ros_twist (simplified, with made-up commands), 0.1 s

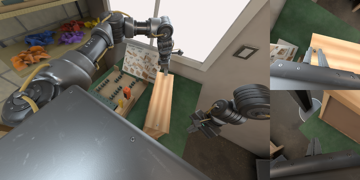R 354 -149 243, -22 12 -97, 47 88 0, 0. L 619 115 304, 9 -30 -95, -96 -29 0, 20. Base. Head 34 55. Camera 110 40 761, 47 32 -82, 56 -83 0

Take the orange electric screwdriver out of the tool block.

right_twist: {linear: {x: 0.000, y: 0.000, z: 0.000}, angular: {x: 0.00, y: 0.00, z: 0.00}}
right_gripper: {position: 0.005}
left_twist: {linear: {x: -0.006, y: -0.003, z: 0.057}, angular: {x: 0.00, y: 0.00, z: 0.00}}
left_gripper: {position: 0.020}
cmd_vel: {linear: {x: 0.000, y: 0.000}, angular: {z: 0.00}}
head: {pan: 0.00, tilt: 0.00}
